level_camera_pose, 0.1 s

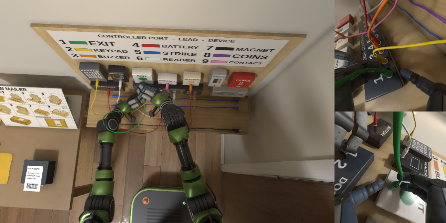R -128 1011 346, -74 10 67, -42 -85 -33, 26, tips 0 -20 128, 12 21 130, -12 26 130. L -139 1148 348, 77 3 63, -37 83 41, 38, tips 0 28 130, 12 -26 131, -12 -26 130. Base. Camera 1268, -2 98 22, 100 2 0
R468753337426510567458415467026t500500500i500500500m500500500 L465787337577503563463583541038t500500500i500500500m500500500 B500500500

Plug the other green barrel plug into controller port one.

R470752334426510567459415467047t500487501i500512501m500510506 L463787335577498563466583544048t500505500i500494500m500494501
